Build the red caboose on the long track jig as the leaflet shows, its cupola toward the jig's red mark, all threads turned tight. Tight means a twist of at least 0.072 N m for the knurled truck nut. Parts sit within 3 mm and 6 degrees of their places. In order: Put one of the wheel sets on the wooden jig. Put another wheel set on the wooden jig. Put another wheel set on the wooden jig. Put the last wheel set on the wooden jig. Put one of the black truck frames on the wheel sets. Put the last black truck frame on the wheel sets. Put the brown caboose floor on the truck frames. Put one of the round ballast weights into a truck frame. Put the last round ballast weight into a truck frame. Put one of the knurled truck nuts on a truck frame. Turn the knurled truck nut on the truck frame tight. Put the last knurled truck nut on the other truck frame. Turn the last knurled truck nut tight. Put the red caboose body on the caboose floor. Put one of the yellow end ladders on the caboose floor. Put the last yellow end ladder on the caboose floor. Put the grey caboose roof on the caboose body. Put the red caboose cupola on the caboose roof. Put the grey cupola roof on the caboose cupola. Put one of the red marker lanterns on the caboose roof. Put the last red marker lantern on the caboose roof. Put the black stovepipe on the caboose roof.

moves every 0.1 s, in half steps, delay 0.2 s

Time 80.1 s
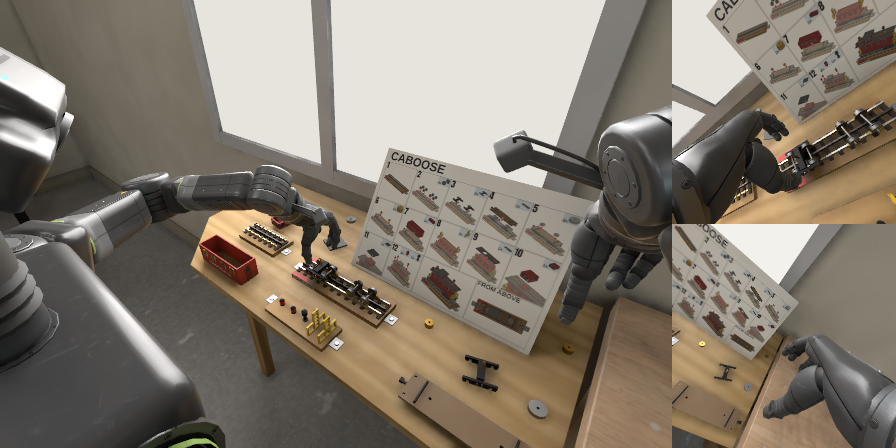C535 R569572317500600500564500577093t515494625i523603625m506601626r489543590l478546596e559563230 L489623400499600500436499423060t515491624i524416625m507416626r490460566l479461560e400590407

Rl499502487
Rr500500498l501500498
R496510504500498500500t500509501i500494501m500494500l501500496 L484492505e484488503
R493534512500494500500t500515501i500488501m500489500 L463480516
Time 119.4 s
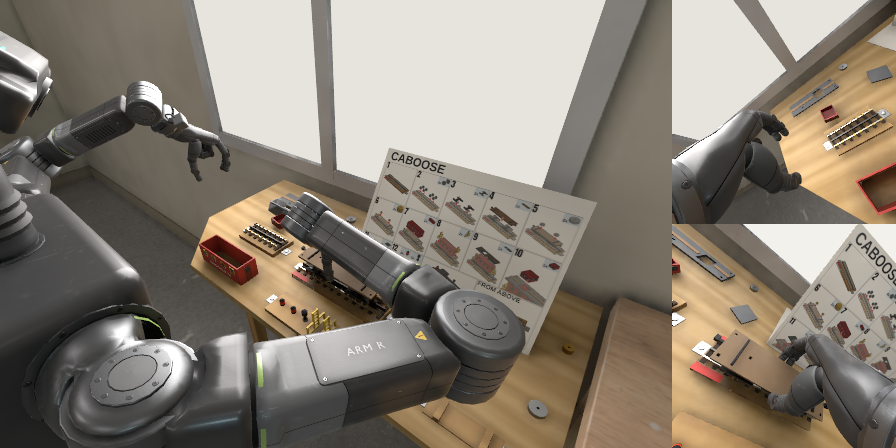C535 R500628390497600504564499577051t515514624i524580626m506580625r490543556l478542551e537585307 L418598453500600500436500424060t515491624i524416625m507416626r490460566l479461560e328576423

hold
hold
hold
hold
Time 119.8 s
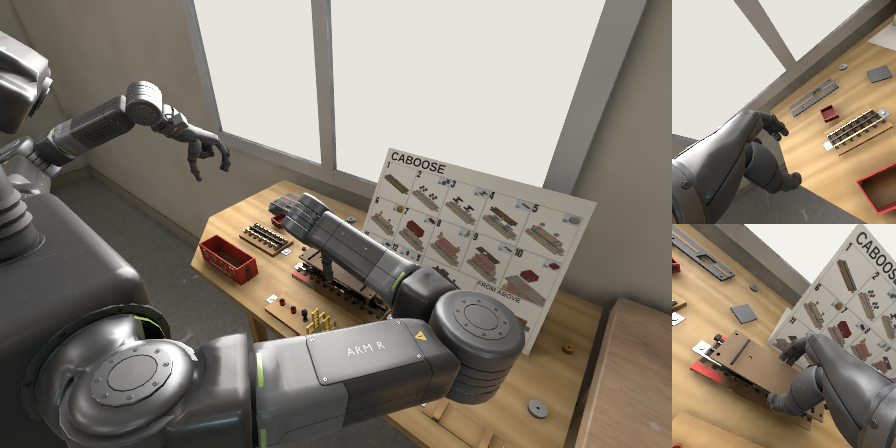C535 R500628390497600504564499577052t516514624i524580625m506580625r490543556l478542551e537585307 L418598453500600500436500424060t515491624i524416625m507416626r490460566l479461560e328576423

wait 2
R502494496
R502490496
R500488498
R500492498
Rt500513498m499495499
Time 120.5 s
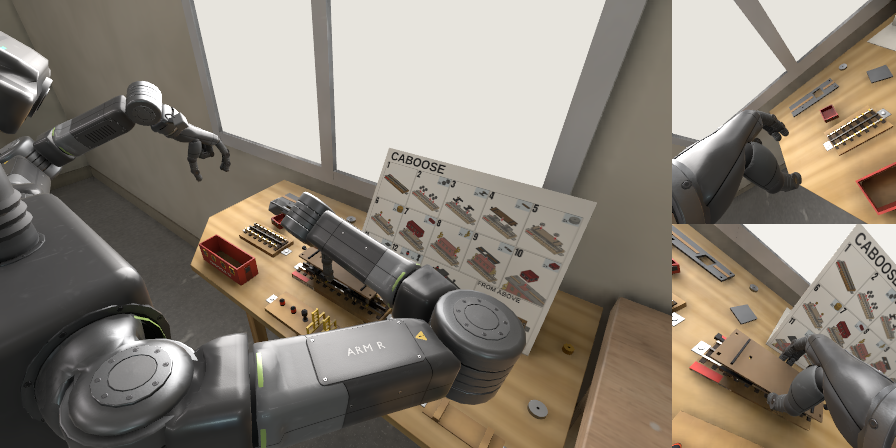C535 R500627390497600504564499577052t516514624i524580625m506580625r490543556l478542551e537585307 L417598453500600500436500424060t515491624i524416625m507416626r490460566l479461560e328576423

hold
hold
hold
hold
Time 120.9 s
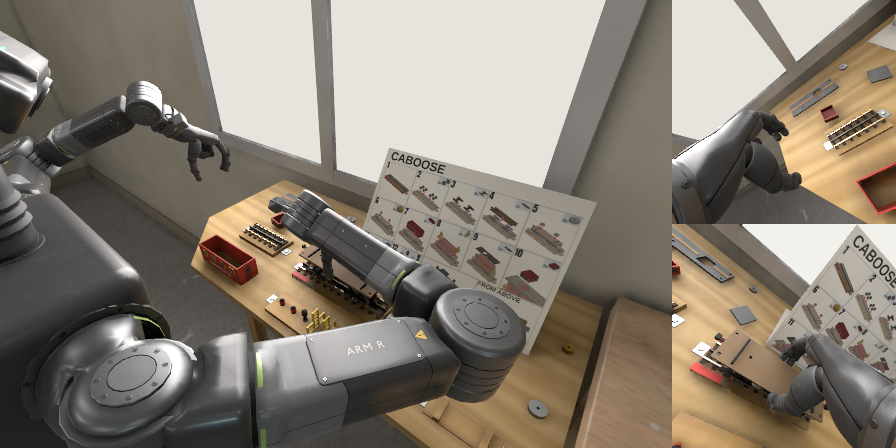C535 R500627390497600504564499577051t516514624i523581625m506580625r490543556l478542551e537585307 L417598453500600500436500424060t515491624i524416625m507416626r490460566l479461560e328576423

hold
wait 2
R500498498498498496500t499512498i500494499
R498498500496498494500
R498502500496498494500
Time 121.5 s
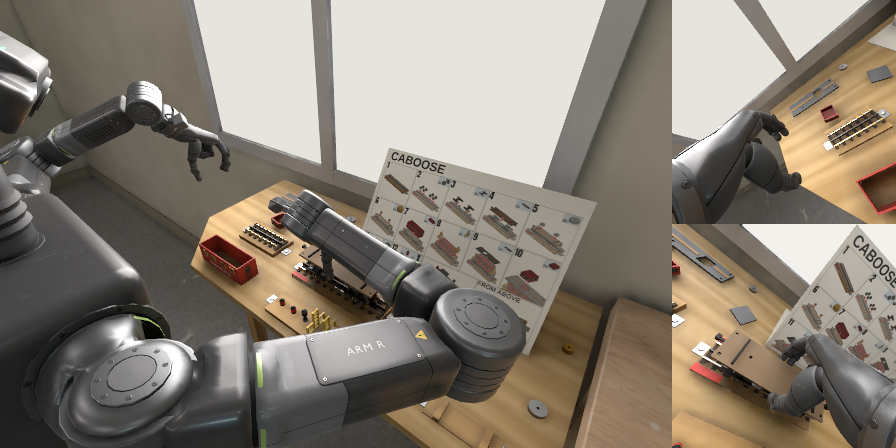C535 R500627390497600503564499577051t516514624i523581625m506581625r490543556l478542551e537585308 L418598453500600500436500424060t515491624i524416625m507416626r490460566l479461560e328576423

R498504498
R500504496
R500504496
hold
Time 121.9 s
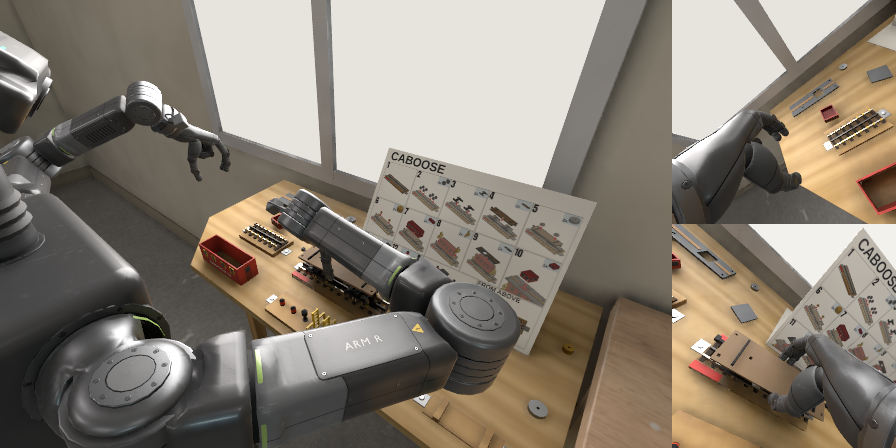C535 R500628390500600501563499578051t514514624i524581625m506581625r490543556l478542551e536584309 L417598454500600500436500424060t515491624i524416625m507416626r490460566l479461560e328576423

hold
R500498498t501512499i500494500
hold
hold
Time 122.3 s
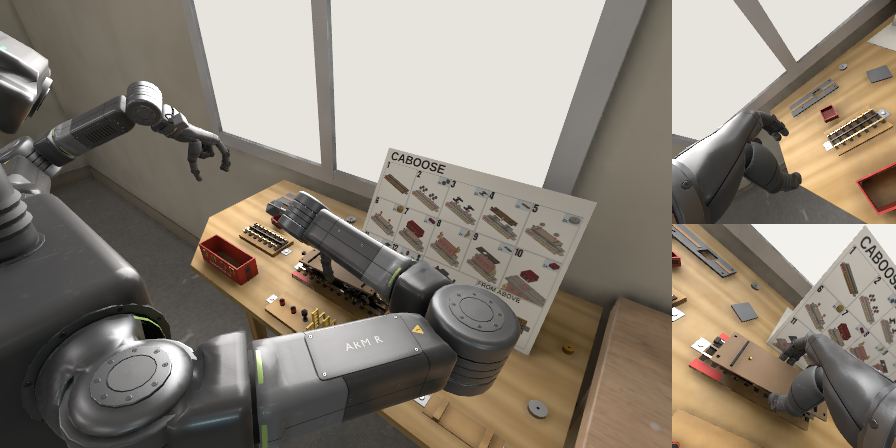C535 R500628390500600501563499578051t514514624i524581625m506581625r490543556l478542551e536585309 L418598453500600500436500424060t515491624i524416625m507416626r490460566l479461560e328576423

hold
R500494498
R500490498e502488500
R500488498
R502490496
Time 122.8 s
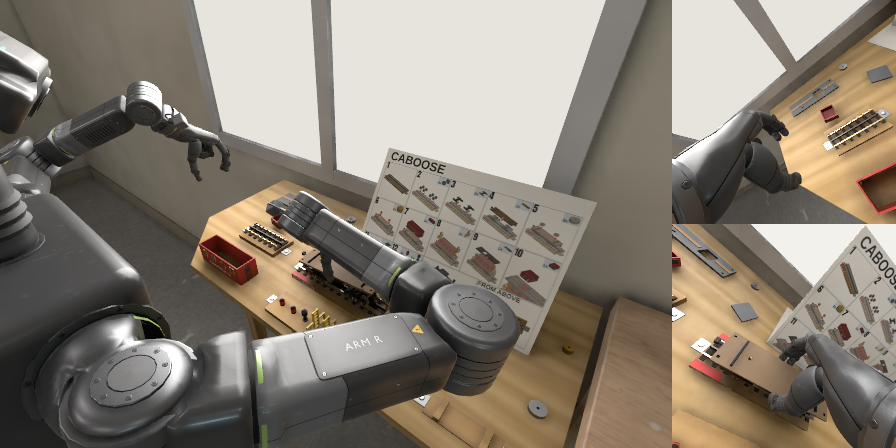C535 R500628390500600501563499578052t515514624i524581625m506581625r490543556l478542551e536584310 L418598453500600500436500424060t515491624i524416625m507416626r490460566l479461560e328576423

hold
hold
hold
hold
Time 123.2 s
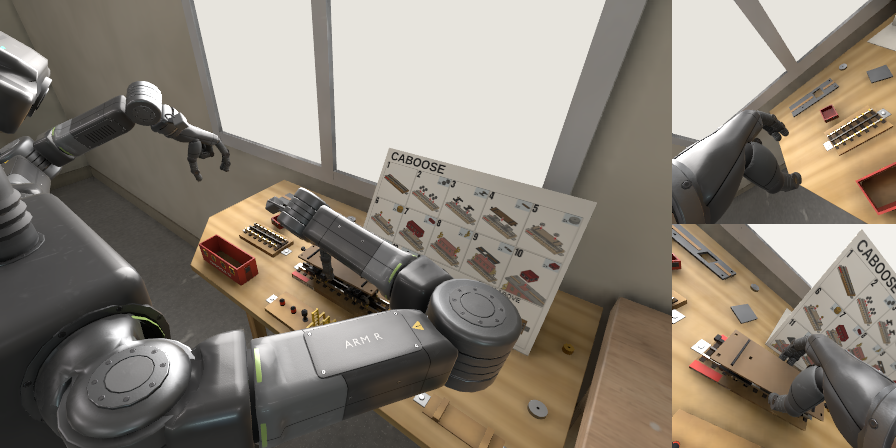C535 R500627390500600501563499578052t515514624i524581625m506581625r490543556l478542551e536583309 L417598453500600500436500424060t515491624i524416625m507416626r490460566l479461560e328576423

hold
hold
hold
hold
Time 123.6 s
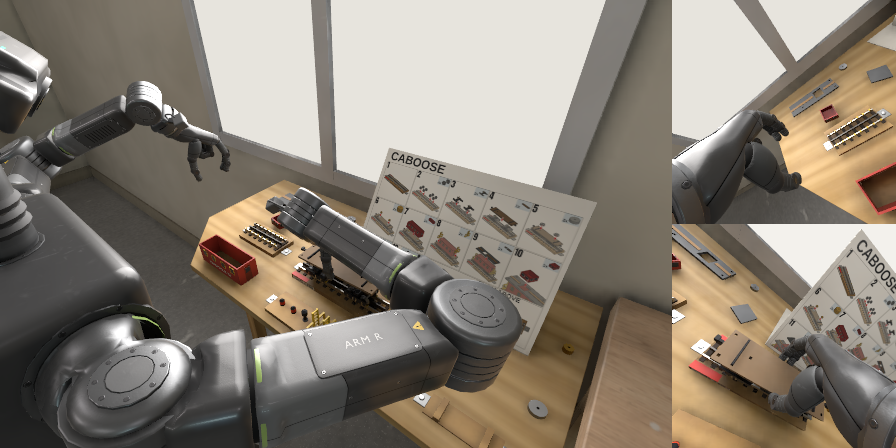C535 R500627390500600501563499578052t515514624i524581625m506581625r490543556l478542551e536583309 L417598453500600500436500424060t515491624i524416625m507416626r490460566l479461560e328576423

hold
R500498496502502502500t502512499i499494499m501494499
R500500494502504502500
R500502494
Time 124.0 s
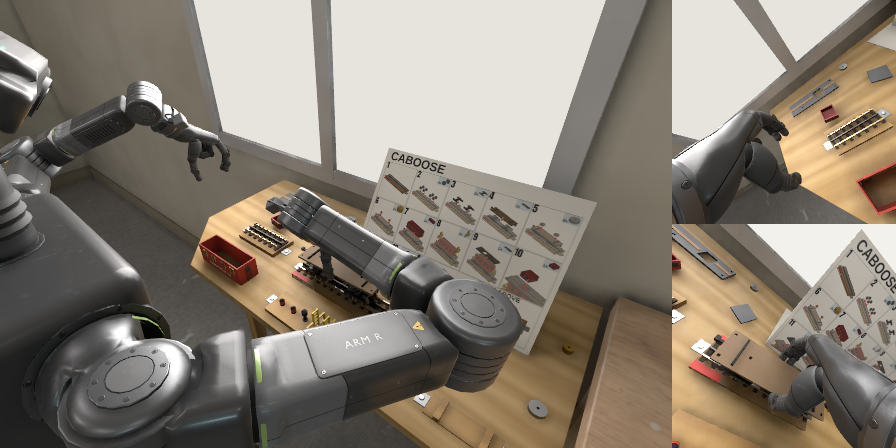C535 R500627390500600501563499578052t515514624i524581625m506581625r490543556l478542551e536583309 L417598454500600500436500424060t515491624i524416625m507416626r490460566l479461560e328576423

R500506496
R500506498
R500506498
hold
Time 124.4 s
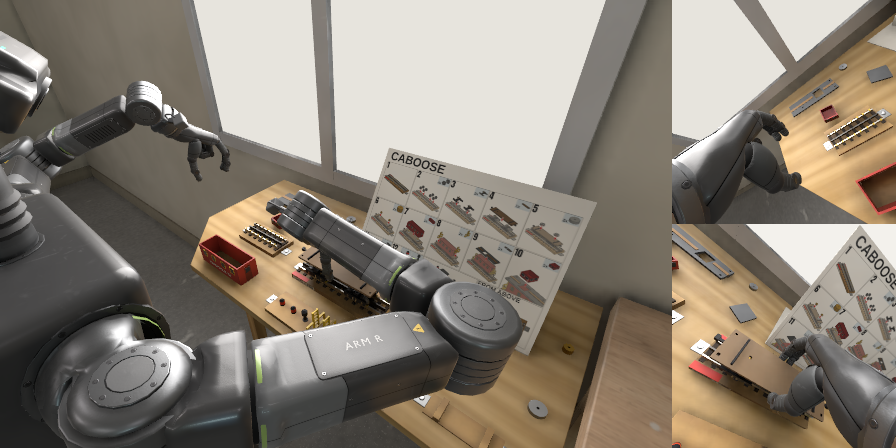C535 R500628390499600502564499577051t516514624i524581625m507581625r490543556l478542551e536584309 L417598453500600500436500424060t515491624i524416625m507416626r490460566l479461560e328576423

hold
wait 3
R502492496
R502488496
R500488496
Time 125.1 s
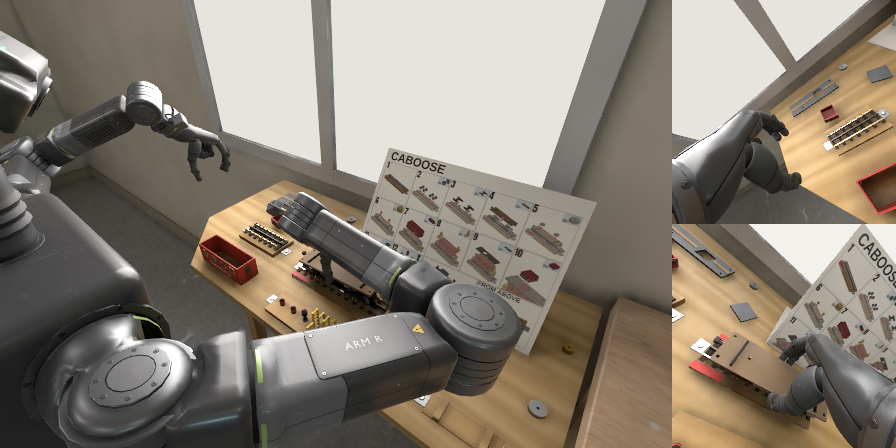C535 R500629390499600502564499577051t516514624i524581625m507581625r490543556l478542551e536584309 L418598453500600500436500424060t515491624i524416625m507416626r490460566l479461560e328576423

R500492498
hold
hold
hold
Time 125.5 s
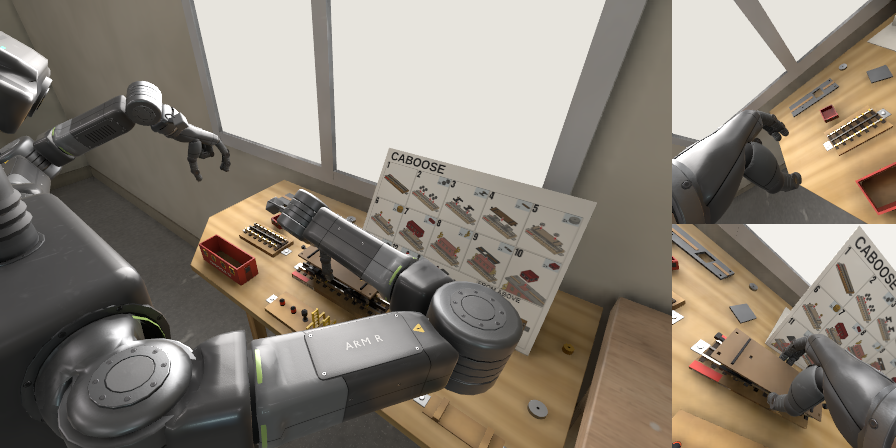C535 R500627390499600502564499577052t516514624i524581625m507581625r490543556l478542551e536584309 L417598453500600500436500424060t515491624i524416625m507416626r490460566l479461560e328576423

hold
hold
R502498496496500498500
R502500496494498496500
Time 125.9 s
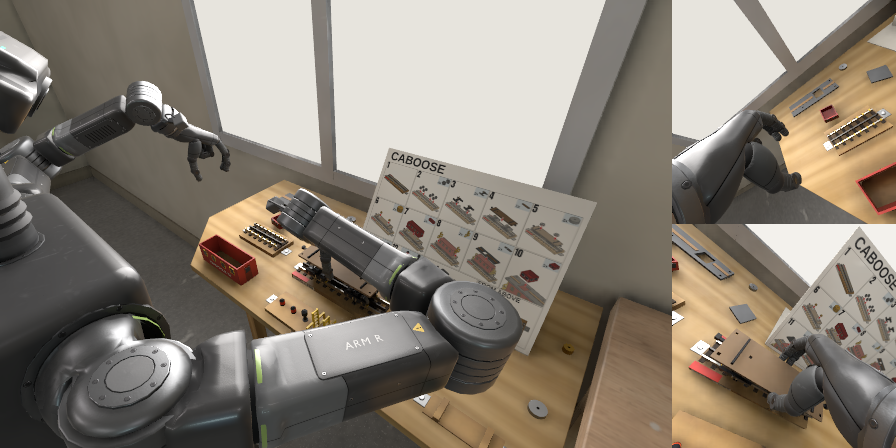C535 R500627390499600502564499577052t516514624i524581625m507581625r490543556l478542551e536583309 L417598453500600500436500424060t515491624i524416625m507416626r490460566l479461560e328576423

R502502498
R500504498498498498500
R500504498
R502504498
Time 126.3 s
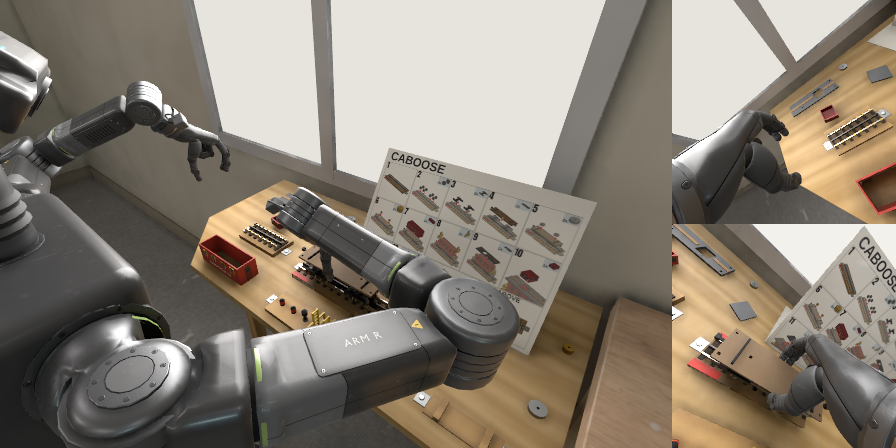C535 R500627390501600499564500577052t516514624i524581625m507581625r490543556l478542551e536583310 L417598454500600500436500424060t515491624i524416625m507416626r490460566l479461560e328576423

hold
hold
R500498496
hold
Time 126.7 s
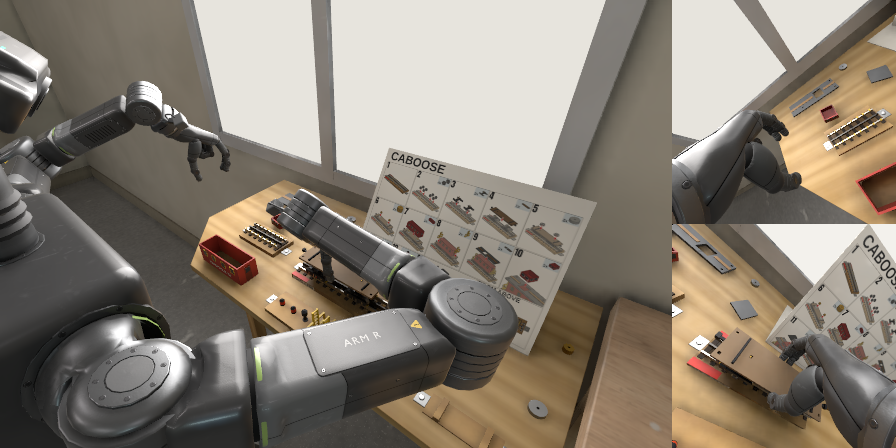C535 R501628390501600498563501578052t516514624i524581625m507581625r490543556l478542551e536584310 L418598453500600500436500424060t515491624i524416625m507416626r490460566l479461560e328576423

hold
hold
hold
hold
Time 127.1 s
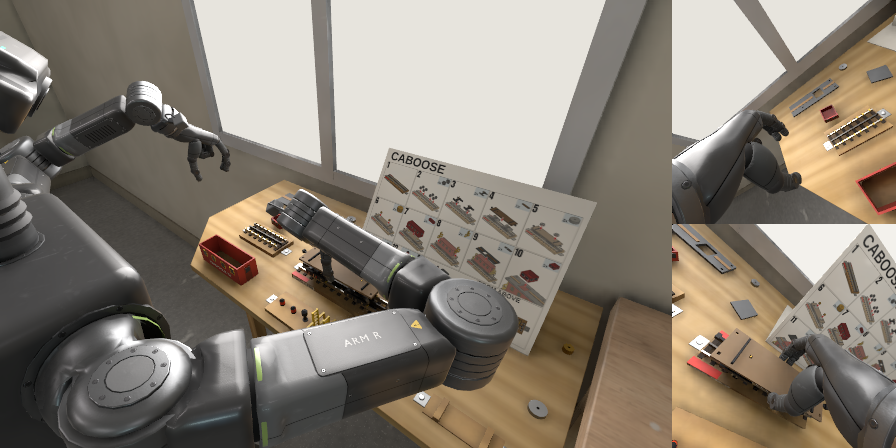C535 R500628389501600498563501577052t516514624i524581625m507581625r490543556l478542551e536584310 L417598453500600500436500424060t515491624i524416625m507416626r490460566l479461560e328576423

Rt499512499i500494500m499494499
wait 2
R500504498
R500510498
R500514496
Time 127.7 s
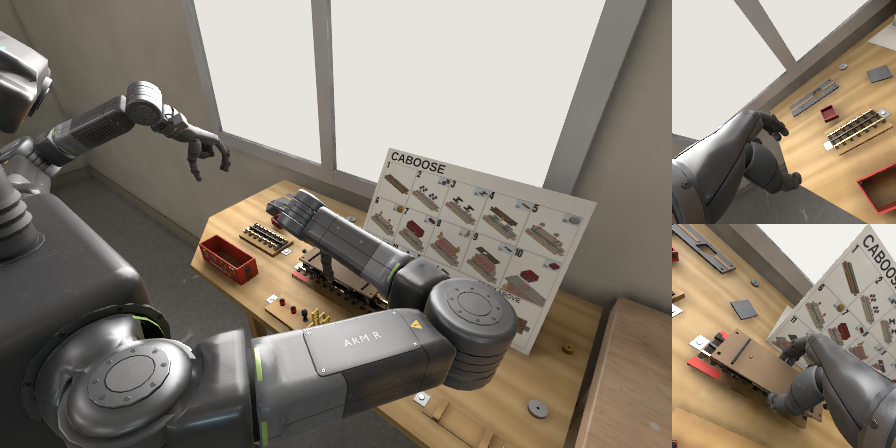C535 R500629390501600498563500577052t515514624i524581625m506581625r490543556l478542551e536584310 L417598454500600500436500424060t515491624i524416625m507416626r490460566l479461560e328576423

R500512496
R500510496
R502508498
hold
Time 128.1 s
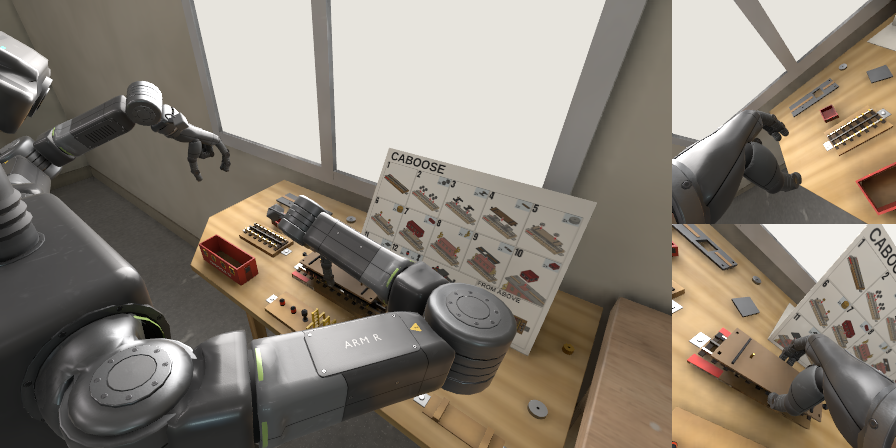C535 R500632389501600498563501577052t515514624i524581625m506581625r490543556l478542551e536585310 L418598453500600500436500424060t515491624i524416625m507416626r490460566l479461560e328576423

R500502498t500508499i500496500m500496500
Rt500502500i500499500m500499500
Rt500499500i500501500m500501500
Rt500499500i500501500m500501500
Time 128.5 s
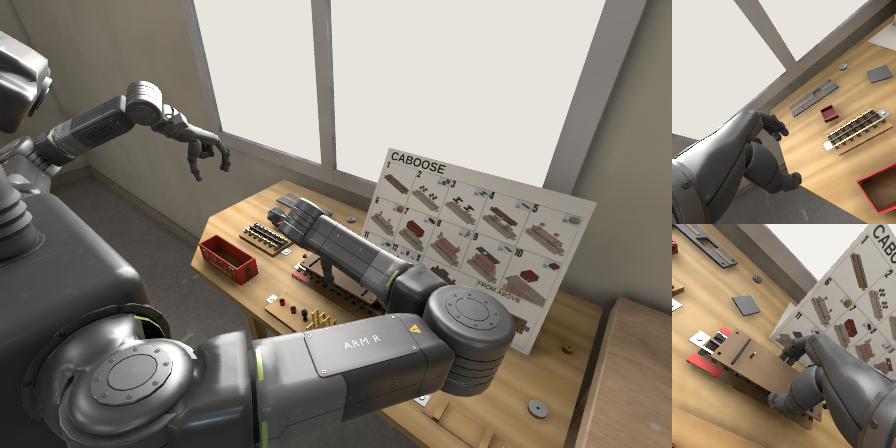C535 R500633390501600498563500577052t515514624i524581626m506581626r490543556l478542551e536586310 L417598453500600500436500424060t515491624i524416625m507416626r490460566l479461560e328576423

Rt500498500i500502500m500502500
Rt500498500i500503500m500503500
Rt500493500i500506500m500506500r500499502l500499501
R502498496r500498504l501498503
Rr500499503l501497504
Rr500499506l501499505
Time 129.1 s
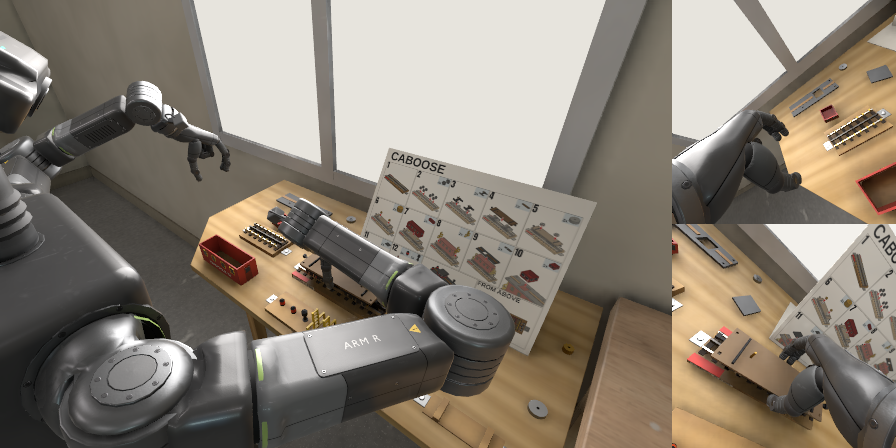C535 R500633390501600498563501577063t515509625i524586626m506586626r490542557l478541551e536586310 L417598453500600500436500424060t515491624i524416625m507416626r490460566l479461560e328576423

R500496498r500499505
R500490498r500500504l500499503
R500482498r500500502l500500502
R500472498r500500502l500500502
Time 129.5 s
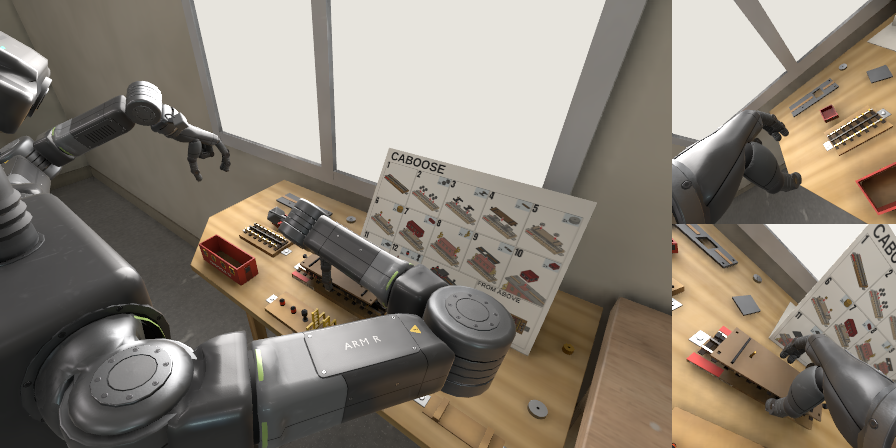C535 R500633389501600498563501577068t515505624i524588625m506588626r490541563l479540557e536586310 L417598453500600500436500424060t515491624i524416625m507416626r490460566l479461560e328576423

R500466498
R500468498
R502478496
R502488496e502488500
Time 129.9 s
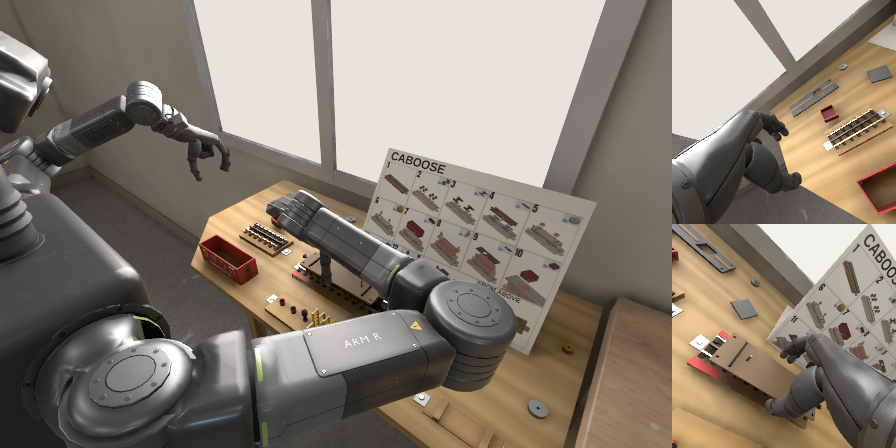C535 R500628390501600498563500577068t515505624i524588625m506588626r490541565l479539559e536584310 L417598453500600500436500424060t515491624i524416625m507416626r490460566l479461560e328576423

hold
R500498498
hold
hold
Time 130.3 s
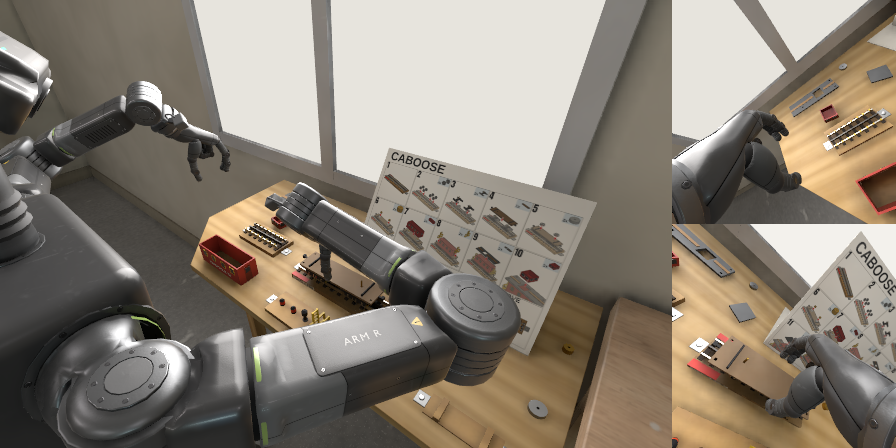C535 R500625389501600498563501578068t515505624i524588625m506588626r490541566l479539559e536582311 L418598453500600500436500424060t515491624i524416625m507416626r490460566l479461560e328576423

hold
Rt500499500i499501500m500499499
Rt500495500i497506500m499484494
Rt500489500i495512500m499468480
Rt500485499i494514499m500459459
Rt500487498i494511498m501472457
